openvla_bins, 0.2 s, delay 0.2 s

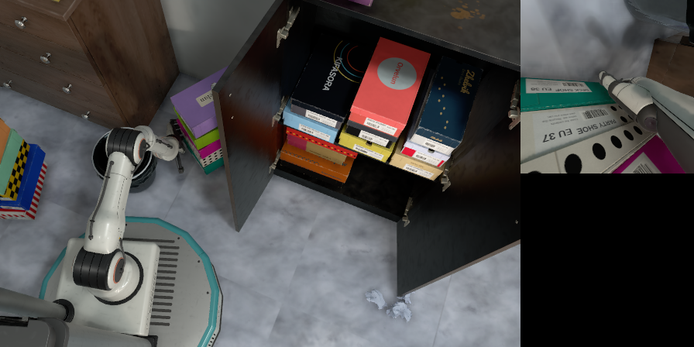R -280 -179 2010, 69 -35 63, -70 -10 71, 0, tips 92 136 113, 33 114 149, 6 120 157, -19 111 150, -45 97 130. Base. Camera 1871, 0 -38 -92

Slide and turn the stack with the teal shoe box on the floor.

129 136 124 128 126 119 0 128 128 128 128 128 128 128 128 128 128 128 128 128 128 128 128 128 128
